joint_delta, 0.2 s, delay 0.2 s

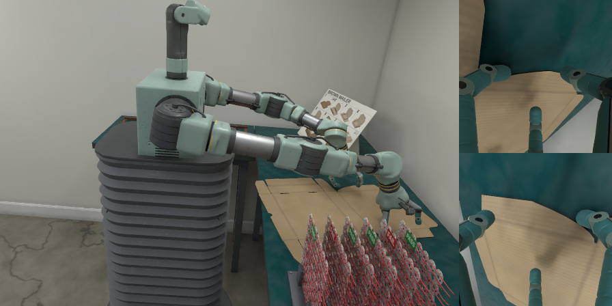R joints 81 2 -93 26 -116 65 28, 769 -96 39, 42 8 -90, -87 33 -38, 110, tips 0 -63 147, 55 31 147, -55 31 147. L joints 77 24 -88 69 -147 82 94, 701 186 33, 43 9 -90, 34 91 26, 69, tips 0 43 145, 37 -21 146, -37 -21 146. Torso joints 340. Base. Camera 182 -1025 661, 2 91 -41, 100 1 7

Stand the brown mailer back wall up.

R494501500500499494504501t500500499i500500500m500500500 L494498501495498494502501t500500500i500500500m500500500 B500500500
